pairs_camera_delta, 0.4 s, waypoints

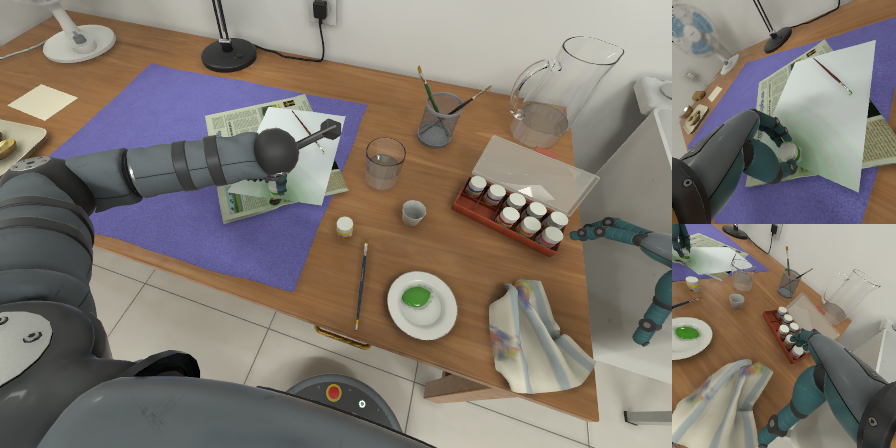R 384 86 437, -26 53 81, -11 -85 52, 96, tips 15 -30 112, 21 123 113, 3 123 114, -13 123 111, -29 119 91. L -124 -84 625, 1 49 87, 55 73 -41, 25, tips 15 -27 124, 24 -67 125, 6 -67 124, -10 -43 56, -22 -41 51. Camera 1282, 0 -53 -85

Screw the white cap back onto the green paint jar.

R: position x=+0 y=+0 z=+0 thumb thumb_x=+0 thumb_y=+0 thumb_z=+0 index index_x=+0 index_y=+0 index_z=+0 middle middle_x=+0 middle_y=+1 middle_z=+0 ring ring_x=+0 ring_y=+0 ring_z=+0 little little_x=+0 little_y=+0 little_z=+0 | L: position x=+0 y=+2 z=+2 rotation rx=-1.8 ry=+4.7 rz=+7.7 grip=-15 thumb thumb_x=+1 thumb_y=-10 thumb_z=-2 index index_x=-1 index_y=+5 index_z=-1 middle middle_x=+0 middle_y=+4 middle_z=-1 ring ring_x=+0 ring_y=+0 ring_z=+0 little little_x=+0 little_y=+0 little_z=+0
